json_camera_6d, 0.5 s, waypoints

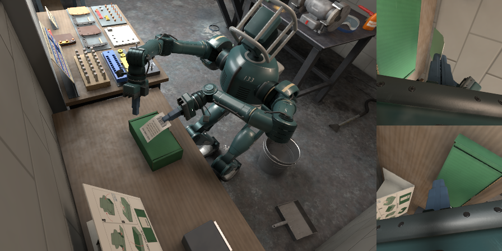R -206 -55 922, -13 88 46, 31 -40 86, 0. L -87 -24 910, -85 51 -15, -15 -49 -86, 0. Base. Camera 1647, 13 -63 -77
{"right": {"position": [-0.206, -0.055, 0.922], "rotation": [-0.942, -0.250, 0.223, 0.311, -0.402, 0.861], "gripper": 0.000}, "left": {"position": [-0.087, -0.024, 0.910], "rotation": [0.513, 0.704, -0.491, -0.145, -0.493, -0.858], "gripper": 0.000}, "base": [0.000, 0.000, 0.000]}

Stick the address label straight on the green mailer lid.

{"right": {"position": [-0.182, -0.007, 0.916], "rotation": [-0.942, -0.251, 0.221, 0.309, -0.397, 0.864], "gripper": 0.000}, "left": {"position": [-0.112, -0.032, 0.951], "rotation": [0.513, 0.704, -0.492, -0.144, -0.494, -0.857], "gripper": 0.001}, "base": [0.000, 0.000, 0.000]}
